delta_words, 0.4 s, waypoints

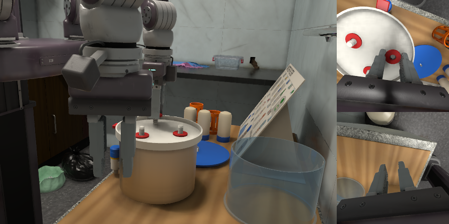R -64 172 351, 0 100 -1, -100 0 -4, 26. L -24 193 695, 0 100 0, 18 0 98, 32. Base. Camera 375, 1 27 96, 100 -4 0

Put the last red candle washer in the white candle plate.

R right 0 L down 20 tipaway 0 close 9 B500500500
